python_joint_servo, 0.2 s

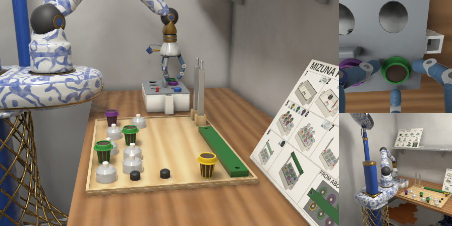R joints -51 49 -33 92 35 47 -54, 516 251 102, 3 4 -100, 54 84 5, 53, tips 0 -34 147, 30 18 147, -30 18 147. Torso joints 585. Base. Camera 278 -1319 394, 14 95 -28, 99 -15 0
arm.servo_j([-0.884, 0.850, -0.567, 1.613, 0.614, 0.819, -0.941])
arm.gripper.move(0.053)
arm.move_thumb(0.000, -0.034, 0.147)
arm.move_index(0.030, 0.018, 0.147)
arm.move_middle(-0.030, 0.018, 0.147)
torso.move(0.585)
base.move(0.000, 0.000, 0.000)

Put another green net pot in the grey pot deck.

arm.gripper.move(0.055)
arm.move_thumb(0.000, -0.036, 0.147)
arm.move_index(0.030, 0.019, 0.147)
arm.move_middle(-0.030, 0.018, 0.146)
